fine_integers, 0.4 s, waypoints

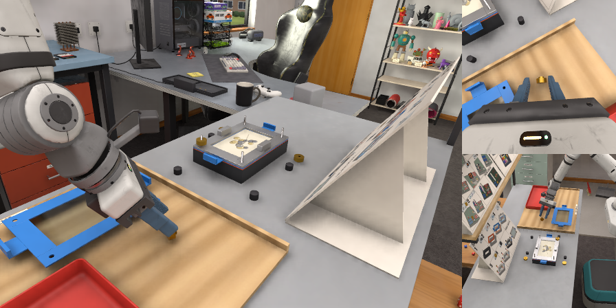R 610 40 47, 29 50 -81, 86 -52 -1, 38. Base. Camera 881 -238 369, -44 77 -47, 85 52 6
61041,4006,4669,-23785,-13381,-7557,3758,0,0,0

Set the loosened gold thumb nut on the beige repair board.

61103,3938,4664,-23241,-13123,-8471,3758,5,0,-1
